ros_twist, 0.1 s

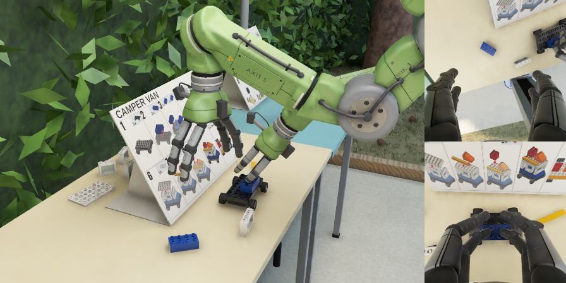R 409 62 79, 55 15 -82, 26 -96 0, 17, tips 18 -16 146, 18 16 147, -18 16 146, -18 -16 147. L 349 300 219, 0 0 -100, -15 -99 0, 126, tips 18 74 147, 18 -74 147, -18 -74 147, -18 74 147. Base. Camera -172 959 629, 56 -73 -40, -79 -61 0

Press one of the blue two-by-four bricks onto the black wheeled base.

right_twist: {linear: {x: -0.010, y: -0.012, z: -0.033}, angular: {x: -0.02, y: 0.03, z: 0.00}}
right_gripper: {position: 0.016}
right_thumb: {thumb_x: 0.000, thumb_y: 0.000, thumb_z: 0.000}
right_index: {index_x: 0.000, index_y: 0.000, index_z: 0.000}
right_middle: {middle_x: 0.000, middle_y: 0.000, middle_z: 0.000}
right_ring: {ring_x: 0.000, ring_y: 0.000, ring_z: 0.000}
left_twist: {linear: {x: 0.000, y: 0.000, z: 0.000}, angular: {x: 0.00, y: 0.00, z: 0.00}}
left_gripper: {position: 0.126}
left_thumb: {thumb_x: 0.000, thumb_y: 0.000, thumb_z: 0.000}
left_index: {index_x: 0.000, index_y: 0.000, index_z: 0.000}
left_middle: {middle_x: 0.000, middle_y: 0.000, middle_z: 0.000}
left_ring: {ring_x: 0.000, ring_y: 0.000, ring_z: 0.000}
cmd_vel: {linear: {x: 0.000, y: 0.000}, angular: {z: 0.00}}
